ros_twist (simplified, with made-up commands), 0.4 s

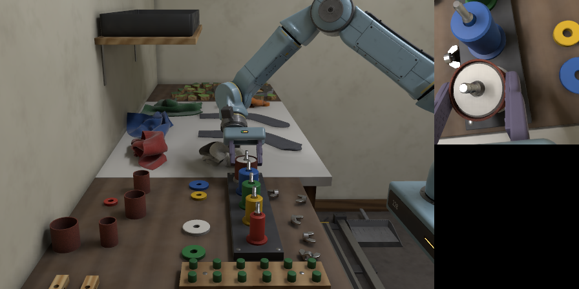R 581 -84 69, 0 75 -66, 100 0 0, 55. Base. Camera 635 910 444, -1 -95 -32, -100 1 0

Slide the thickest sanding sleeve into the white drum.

twist: {linear: {x: -0.002, y: 0.001, z: -0.017}, angular: {x: 0.00, y: 0.00, z: 0.00}}
gripper: {position: 0.045}
cmd_vel: {linear: {x: 0.000, y: 0.000}, angular: {z: 0.000}}
